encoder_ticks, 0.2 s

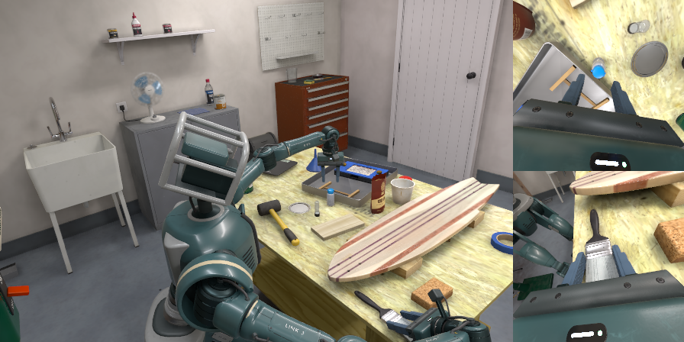R joints 73 31 -77 46 -44 100 -103, 520 -160 18, -42 77 -47, 88 48 0, 49. L joints 105 55 -96 46 -88 100 -113, 528 535 129, 0 -1 -100, -97 25 -1, 49. Torso joints 259. Base. Camera 138 -838 794, 4 92 -39, 99 -8 -8
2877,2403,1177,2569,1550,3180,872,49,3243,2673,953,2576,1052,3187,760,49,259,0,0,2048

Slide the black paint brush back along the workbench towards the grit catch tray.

2874,2413,1177,2591,1550,3165,885,42,3245,2681,955,2598,1053,3190,765,49,259,0,0,2048
